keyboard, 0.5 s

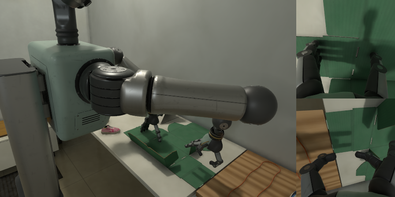R 282 611 753, -12 98 16, -63 -20 75, 44, tips 0 -32 128, 23 102 129, 0 30 131, -23 102 129. L 38 685 1079, 0 100 1, 64 1 -77, 126, tips 0 76 145, 23 -74 146, 0 -74 147, -23 -74 146. Base. Camera 702, 1 38 93, 100 -2 0

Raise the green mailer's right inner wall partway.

R> d2 f61 s19 x1 L> x9
